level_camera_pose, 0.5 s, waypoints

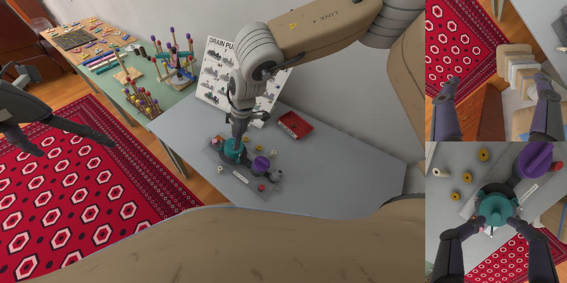R 72 437 282, 0 100 0, -3 0 -100, 35, tips 0 -26 146, 0 26 147. L -308 259 153, 0 100 0, 99 0 15, 126, tips 0 75 146, 0 -74 147. Base. Camera 566, -2 84 53, 100 2 0
R518609320500600500497500400035t500500500i500500500 L423565288500600500599500515126t500500500i500500500 B500500500

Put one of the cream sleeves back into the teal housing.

R507616305500600500556500417041t500497500i500503500
